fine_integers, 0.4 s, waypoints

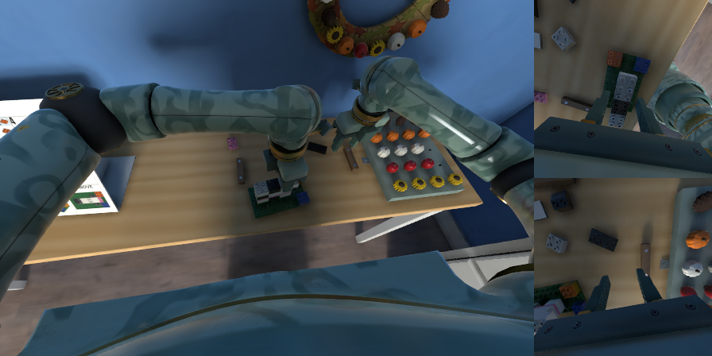R 475 -271 92, 8 1 -100, 15 -99 0, 46. L 382 -78 111, 0 -1 -100, -99 -15 0, 46. Base. Camera 166 -9 529, 47 -6 -88, -13 -99 0
47484,-27145,9223,-31247,-2309,-1192,4650,38237,-7835,11113,23740,-20476,144,4650,0,0,0

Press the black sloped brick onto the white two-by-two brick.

56564,-20062,9105,-30895,-2369,-4057,4650,37417,454,13901,23779,-20408,58,4650,-39,40,-4
